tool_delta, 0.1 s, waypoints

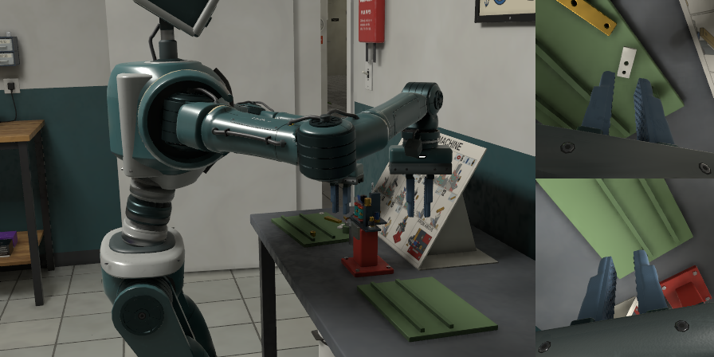R 276 341 1225, 0 100 -1, -99 0 14, 18. L 181 467 1712, 0 100 0, 85 0 -53, 20. Base. Camera 1379, -1 22 98, 100 3 0

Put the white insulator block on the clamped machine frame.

R499500499500500501500 L504501519500500499503 B500500500
